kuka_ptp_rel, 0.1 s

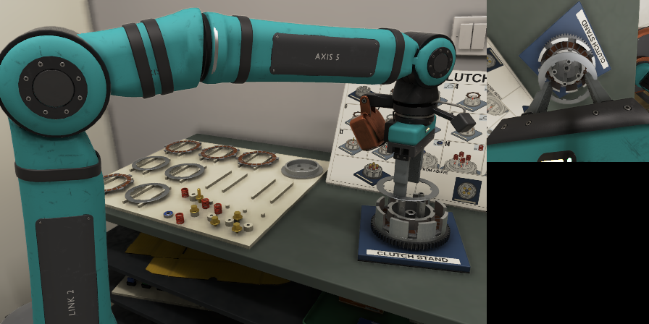R joints 49 2 97 0 82 -121, 462 -462 974, 0 1 -100, -95 31 0, 64. Camera -292 -443 1312, 86 35 -37, 35 -94 -6

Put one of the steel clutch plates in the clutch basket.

PTP_REL {A1 0.00, A2 0.04, A3 0.02, A4 0.00, A5 -0.07, A6 0.00}
GRIP(66.9)
